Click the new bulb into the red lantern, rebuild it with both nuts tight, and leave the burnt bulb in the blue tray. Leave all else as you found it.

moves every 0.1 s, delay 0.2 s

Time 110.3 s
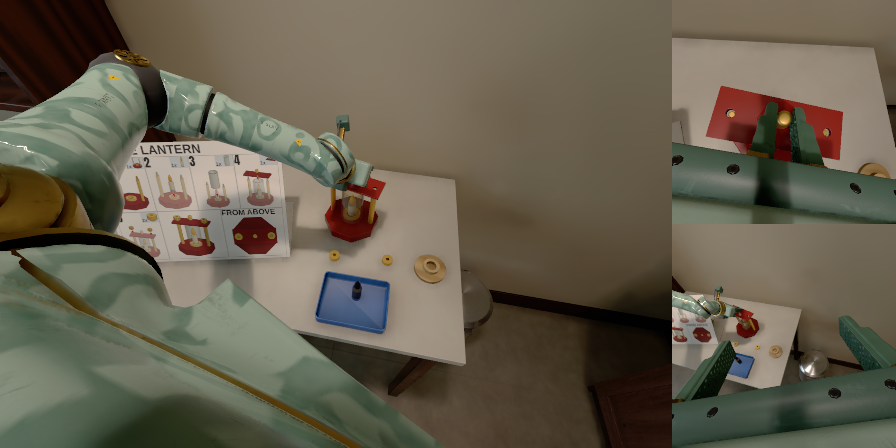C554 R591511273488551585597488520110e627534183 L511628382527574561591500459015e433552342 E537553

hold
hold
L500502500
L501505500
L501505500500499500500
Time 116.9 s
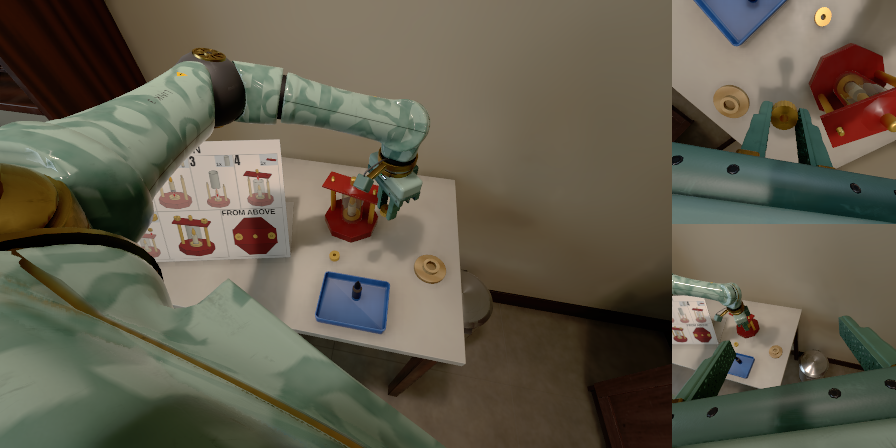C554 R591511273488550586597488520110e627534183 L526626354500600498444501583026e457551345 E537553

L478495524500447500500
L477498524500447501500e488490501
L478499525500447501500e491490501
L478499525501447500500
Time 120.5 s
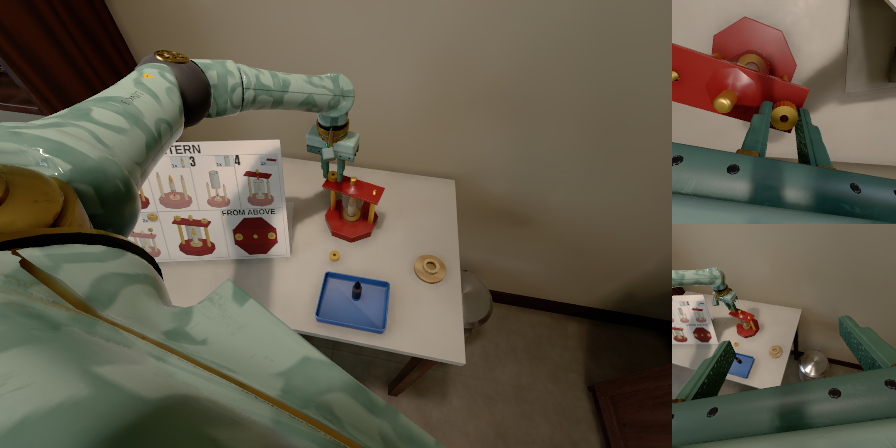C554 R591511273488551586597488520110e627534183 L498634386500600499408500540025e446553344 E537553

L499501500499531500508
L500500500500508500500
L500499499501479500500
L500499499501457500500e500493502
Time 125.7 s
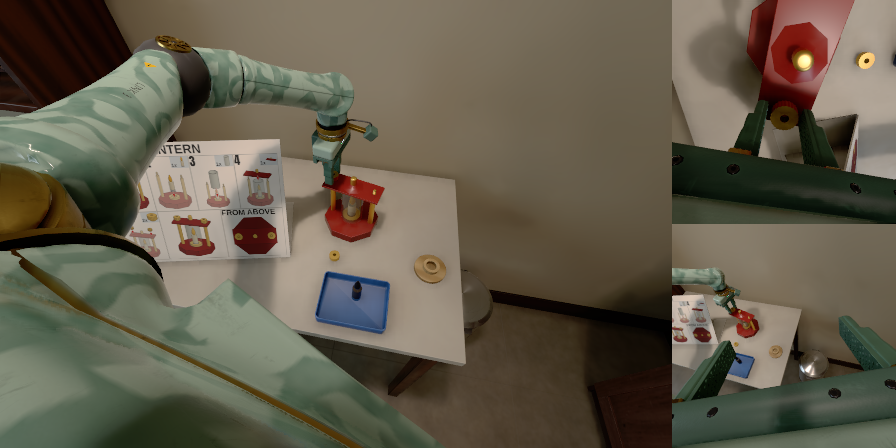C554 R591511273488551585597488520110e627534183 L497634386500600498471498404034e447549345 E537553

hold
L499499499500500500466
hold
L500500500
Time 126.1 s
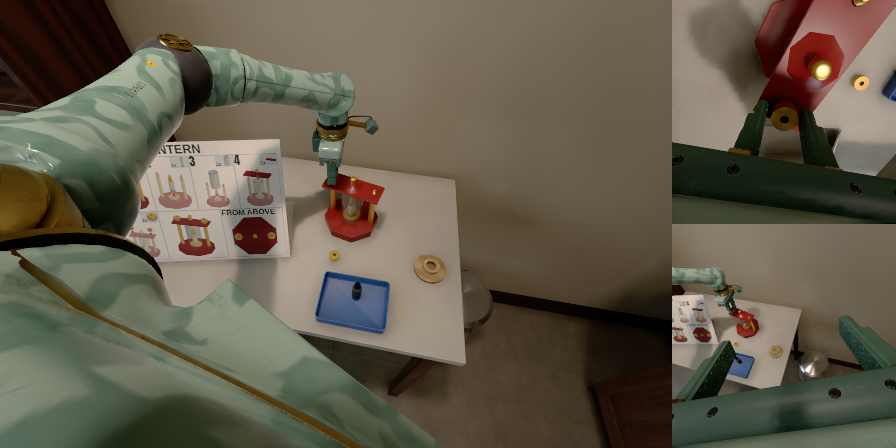C554 R591511273488551585597488520110e627534183 L498634386500600498489498401034e448548345 E537553

hold
L500500500500504500500
L500500500500523500500
L500500500500543499500e499502500
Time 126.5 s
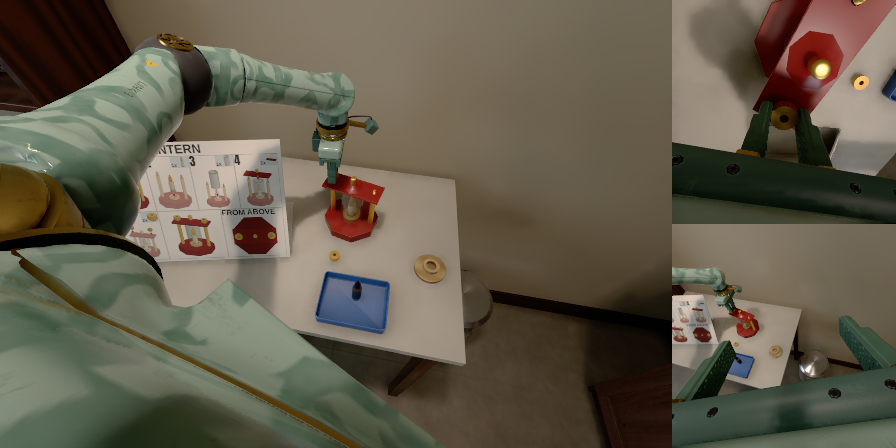C554 R591511273488551586597488520110e627534183 L497634386500600498488498401026e448548345 E537553

L500500500500552499500
L500500500500553499500
L500500500500553499500
L500500500500553499500
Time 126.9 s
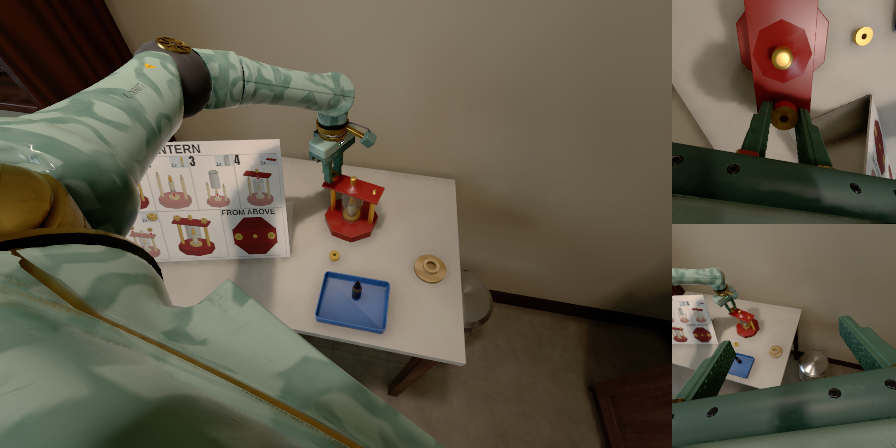C554 R591511273488551585597488520110e627534183 L497634386500600498431499428025e447549345 E537553

L500500500500553500500
L500500500500553499500
L500500500499553499500e500502499
L500500500499553500500
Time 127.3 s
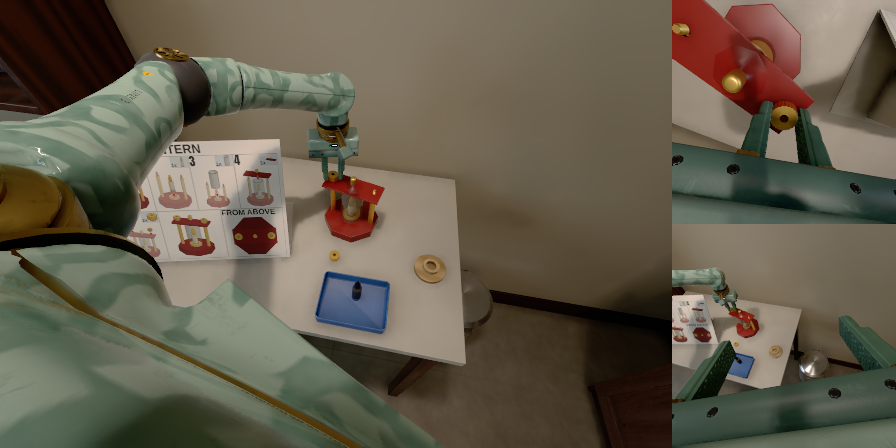C554 R591511273488551585597488520110e627534183 L497634386499600499400499501025e446552344 E537553

L500500500500553499500
L500500500500549499510
L500500500500530500508
L500500500500510500500
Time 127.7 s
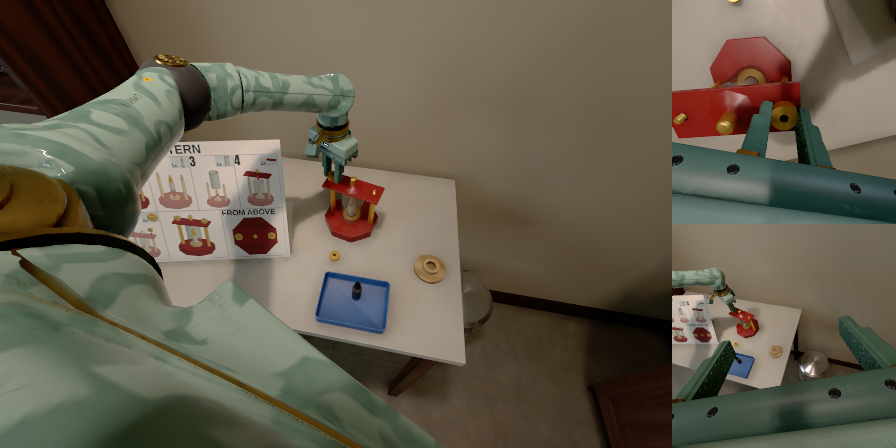C554 R591511273488551586597488520110e627534183 L498634386500600499432501573025e446554344 E537553

hold
hold
L500500499
hold
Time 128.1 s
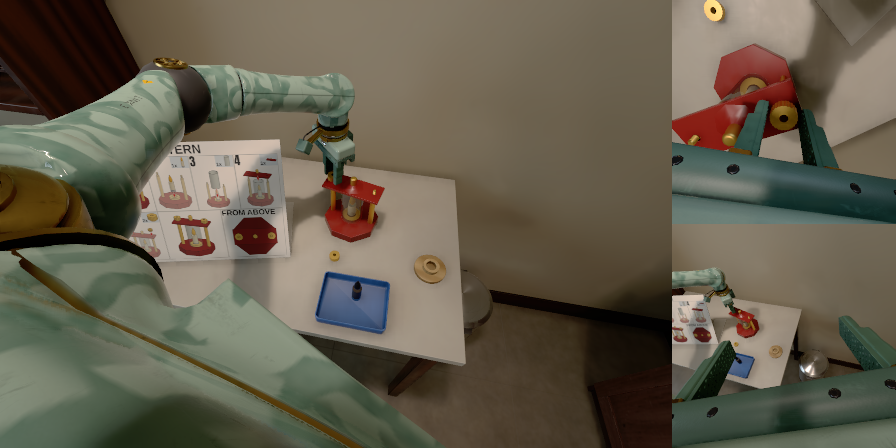C554 R591511273488551585597488520110e627534183 L498634386500600499446501584033e445555344 E537553

hold
hold
L500499500500478500500
L500499500500455500500
L500500500500447500500e502493502
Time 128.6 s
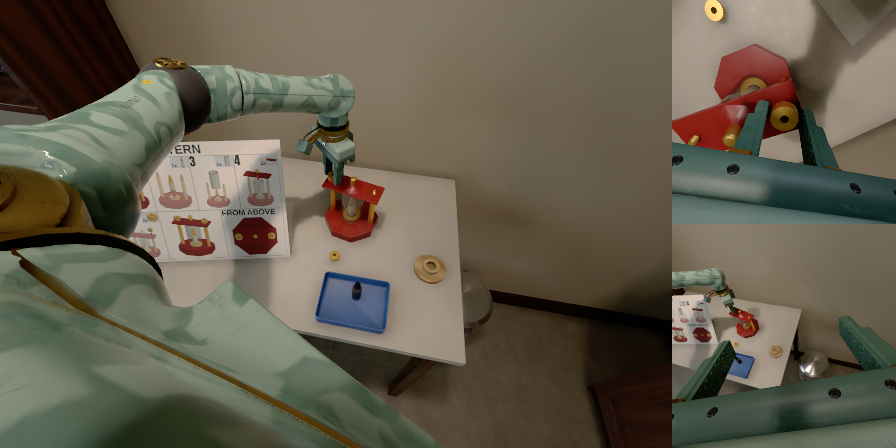C554 R591511273488551585597488520110e627534183 L498634386500600499442501581033e445555344 E537553

L499500500500447500500
L499499500500447501500
L500499499500447501500
L500499500500447500500
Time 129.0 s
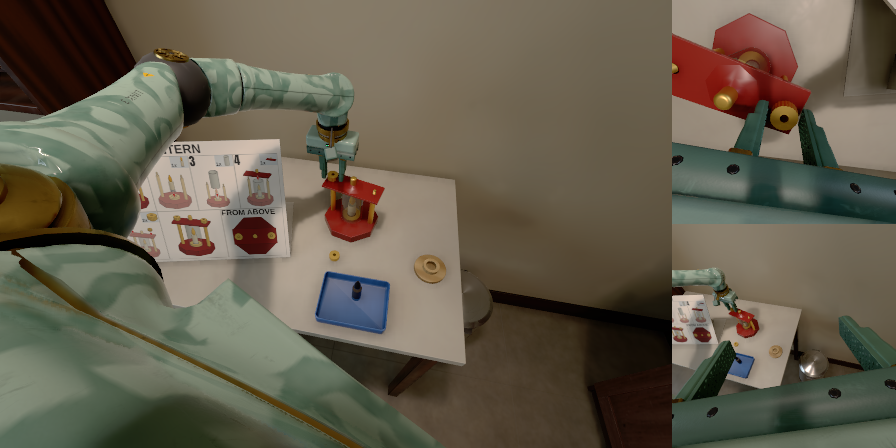C554 R591511273488551585597488520110e627534183 L497634386500600498401500515033e446552344 E537553

L500499500500447500500
L499500500500446500500e501493501
L500500499501447501500
L500499500501447501500
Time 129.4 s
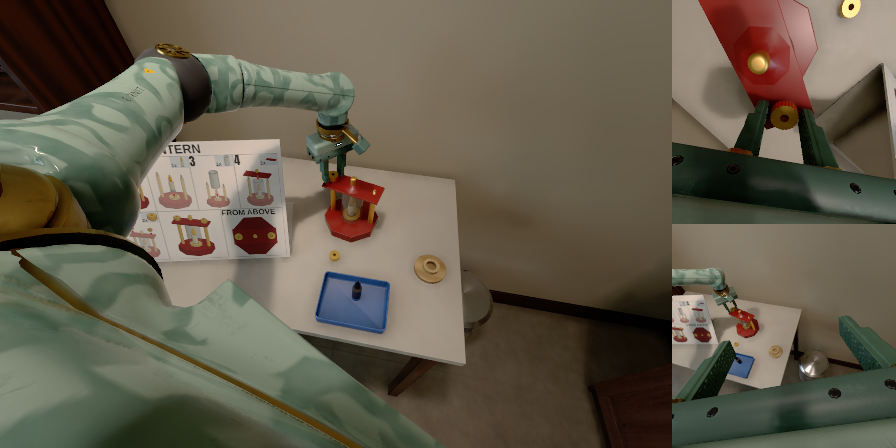C554 R591511273488551585597488520110e627534183 L497634386500600498422499438033e447551345 E537553

L500499500500451500500
L500499500500470500500
L500500500500490500500
hold
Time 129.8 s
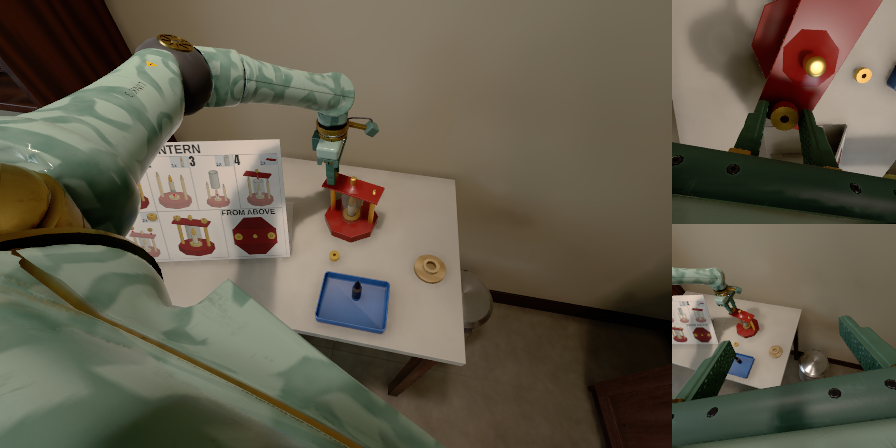C554 R591511273488551585597488520110e627534183 L498634386500600498484498401033e447548345 E537553

L499500499500500500467
hold
hold
hold
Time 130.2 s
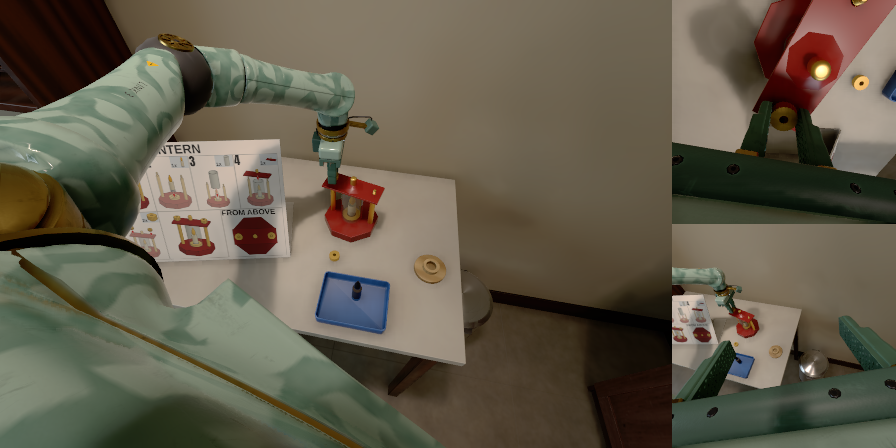C554 R591511273488551585597488520110e627534183 L498634386500600498488498401026e448548345 E537553

L499499500500504500500
L499499500500523500500
L499499500500543500500
L500499500500551499500
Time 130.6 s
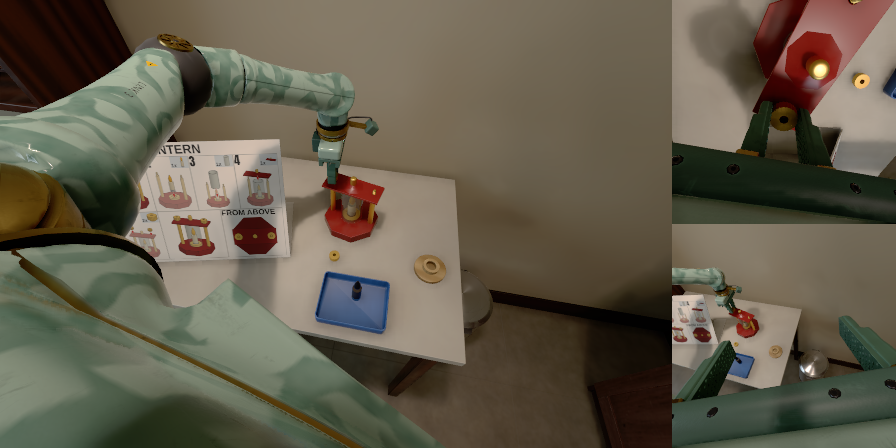C554 R591511273488551585597488520110e627534183 L497634386500600498481498402026e447548345 E537553

L500500500500553499500e500502500
L500500500500553499500
L500500500500553500500
L500500500500554499500
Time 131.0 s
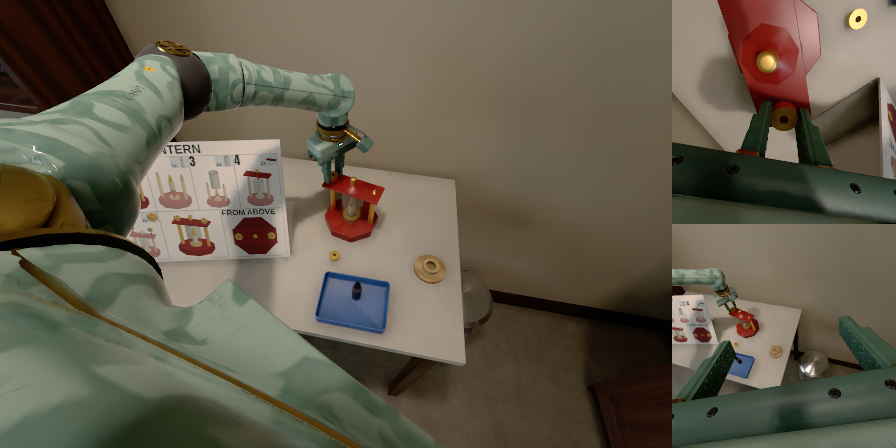C554 R591511273488551586597488520110e627534183 L498634386500600498418499443026e447550345 E537553

L500500500499554499500
L500500500500553499500
L500500500500553499500
L500500500500553499500
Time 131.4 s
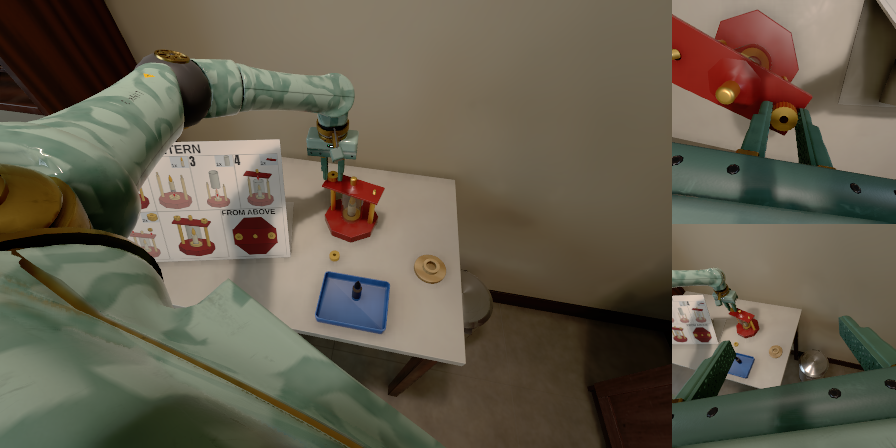C554 R591511273488551585597488520110e627534183 L497634386500600498402500522026e446553344 E537553

L500500500500549499510e500501500
L500500500499530499508
L500499500499507500500
L500500500500479500500
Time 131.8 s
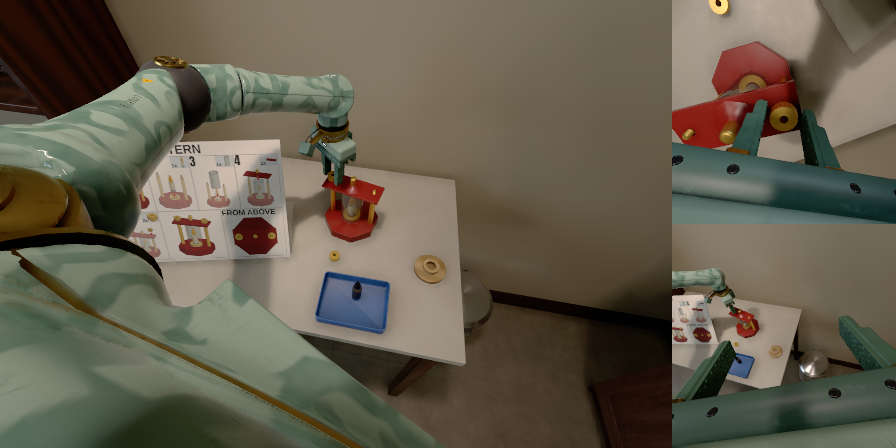C554 R591511273488551585597488520110e627534183 L497635386500600499443501582035e445554344 E537553

L500500500501457500500
L500499499500448501500
L500499499500447501500
L500500500500447500500
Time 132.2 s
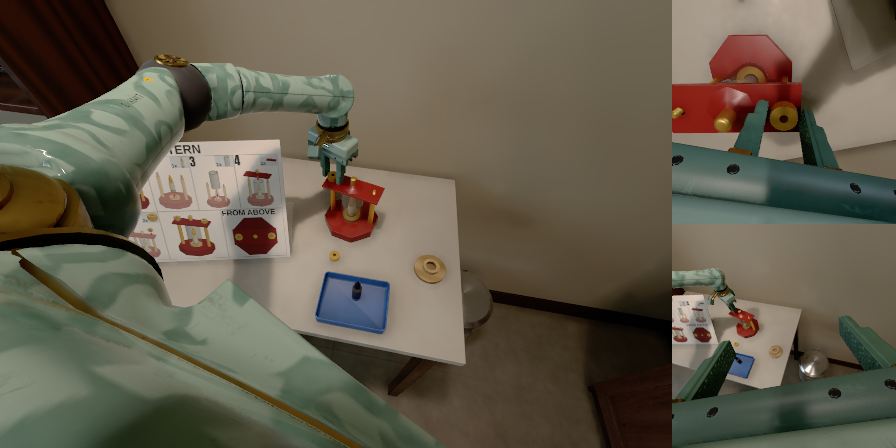C554 R591512273488551585597488520110e627534183 L497635386500600498415501553034e446554344 E537553

L500499500501446500500e501493502
L499499500500447501500
L500499500500447500500
L500500499500447500500
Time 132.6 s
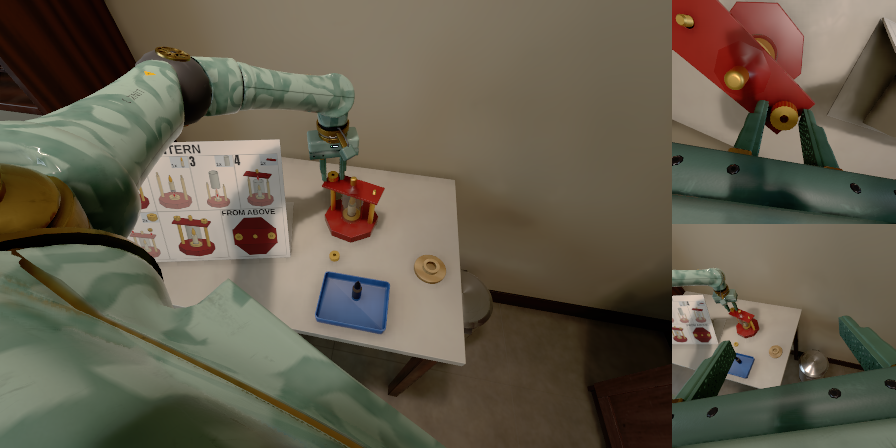C554 R591511273488551585597488520110e627534183 L497634386499600499403499474034e446552344 E537553

L500500499500447501500
L500499500501447501500
L500499500501451500500e502492502
L499500500500469500500
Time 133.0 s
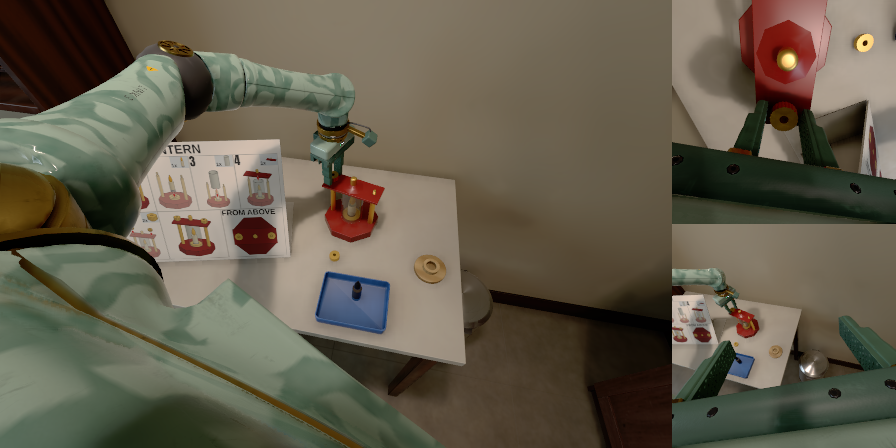C554 R591511273488551585597488520110e627534183 L498635386499600498453498412034e447550345 E537553

hold
L500499500500499500500
L500499499500500500466
hold
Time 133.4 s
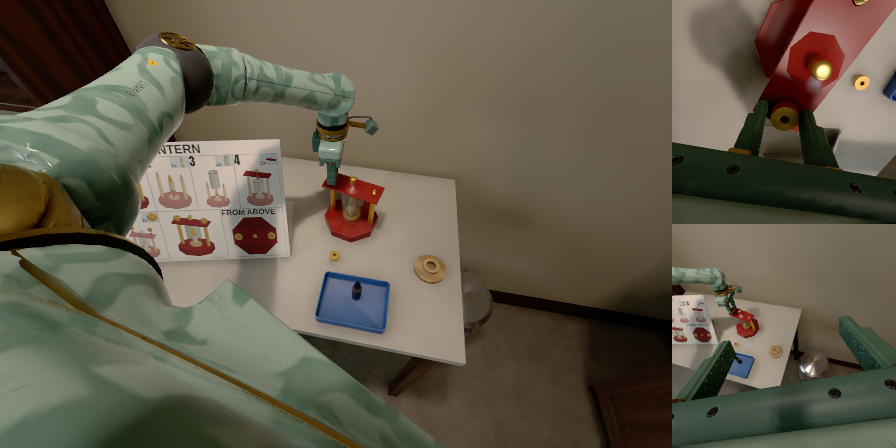C554 R591511273488551585597488520110e627534183 L497634386500600498488498401034e448548345 E537553

hold
hold
L499500500500504500500
L499500500500523500500
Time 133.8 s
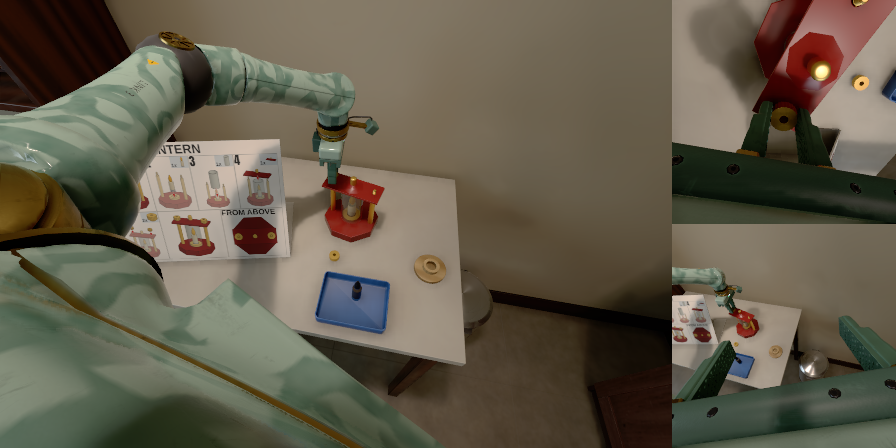C554 R591511273488551585597488520110e627534183 L498634386500600498489498401025e448548345 E537553

L499500500500543499500
L499500500500552499500
L499500500500553499500
L500500500500553500500
